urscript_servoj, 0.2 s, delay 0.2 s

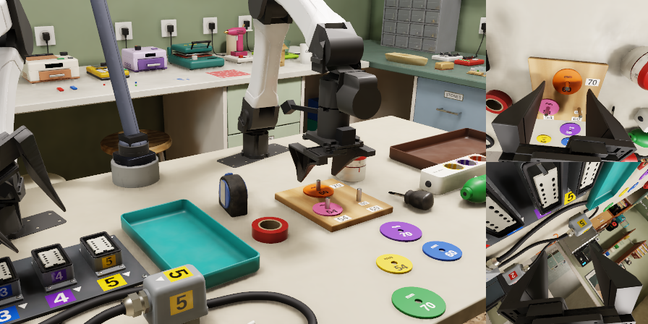R joints -36 -39 147 32 45 -9, 291 -326 110, 79 31 -54, -5 90 43, 75. L joints 19 14 104 62 90 2, 327 207 53, -1 0 -100, 30 95 0, 75. Camera 934 -550 422, -69 64 -34, 68 73 0
servoj([-0.6349, -0.6728, 2.5668, 0.5503, 0.7790, -0.1638]) # right
rq_move(0) # right
servoj([0.3304, 0.2461, 1.8226, 1.0786, 1.5715, 0.0271]) # left
rq_move(0) # left

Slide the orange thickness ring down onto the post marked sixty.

servoj([0.3285, 0.2575, 1.8468, 1.0331, 1.5715, 0.0263]) # left
